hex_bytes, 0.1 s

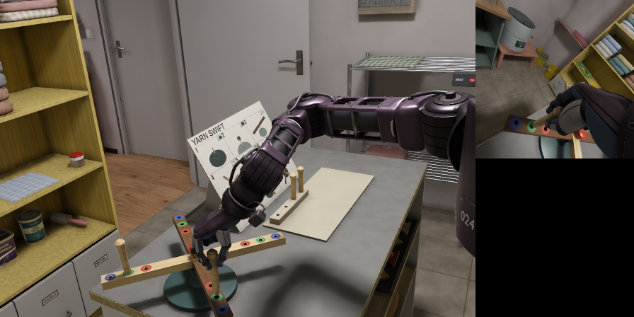R -82 493 703, -2 100 0, -100 -2 6, 7, tips 12 30 104, 20 48 105, 6 51 105, -8 36 47, -18 35 42. Base. Camera 666, -3 38 93, 100 7 0

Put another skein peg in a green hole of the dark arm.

80280981D800800800FFF800800800800800800800800800800800800800800800800800800
